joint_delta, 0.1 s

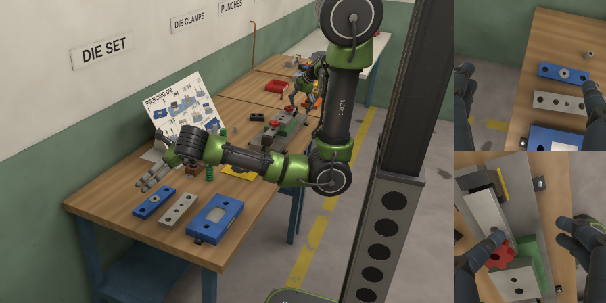R joints 75 14 76 36 -71 114, 273 -697 105, 1 0 -100, -97 26 -1, 62, tips 0 -40 146, 12 39 147, -12 39 146. L joints 15 -9 114 50 -80 61, 539 231 231, 67 0 -74, 0 -100 0, 126, tips 0 75 145, 12 -74 147, -12 -74 147. Torso joints 829. Base. Camera 30 1073 869, 28 -82 -50, -94 -34 3

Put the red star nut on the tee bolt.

R505468541498486501495t500505499i500499500m500501500 L500501499500500500500 B500500500
